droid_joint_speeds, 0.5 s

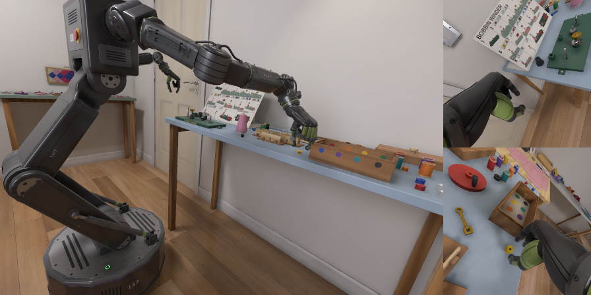R joints 32 64 -29 65 31 -81 85, 431 -676 835, 0 0 -100, -2 -100 0, 20, tips 15 22 124, 15 71 125, 7 44 74, -10 40 66, -21 39 59. L joints 55 57 -47 99 78 -67 -8, 524 261 955, 1 0 -100, -77 64 0, 13, tips 15 -27 124, 15 -67 125, 6 -44 74, -10 -41 66, -21 -40 60. Torso joints 422. Base. Camera -280 -934 1005, 72 64 -28, 68 -72 9

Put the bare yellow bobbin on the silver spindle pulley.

[0.00, 0.00, 0.00, 0.01, 0.00, -0.01, 0.01, 0.79, 0.000, 0.000, 0.000, 0.000, 0.000, 0.000, 0.000, 0.000, 0.000, 0.000, 0.000, 0.000, 0.000, 0.000, 0.000, 0.00, 0.00, 0.00, 0.00, 0.00, 0.00, 0.00, 0.87, 0.000, 0.000, 0.000, 0.000, 0.000, 0.000, 0.000, 0.000, 0.000, 0.000, 0.000, 0.000, 0.000, 0.000, 0.000, 0.000, 0.000, 0.000, 0.000]
